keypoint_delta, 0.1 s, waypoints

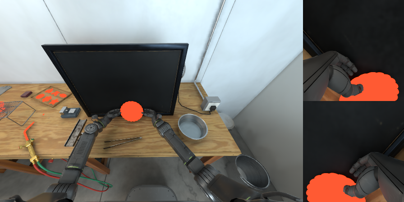R -51 568 446, -92 0 39, 36 37 86, 30, tips 13 18 104, 18 60 105, 3 60 105, -11 61 102, -23 63 92. L -228 566 443, 90 -2 43, 39 -38 -84, 29, tips 12 -19 104, 17 -60 105, 3 -61 105, -10 -62 102, -23 -63 92. Base. Head 0 46. Camera 1430, 0 72 70, 100 0 0

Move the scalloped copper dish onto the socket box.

R489501500500502502497499494t500500500i500500500m500500500r500500500l500500500 L511504498502500496498503503t500500500i500499500m500500499r500500500l500500500 B500500500 E499500
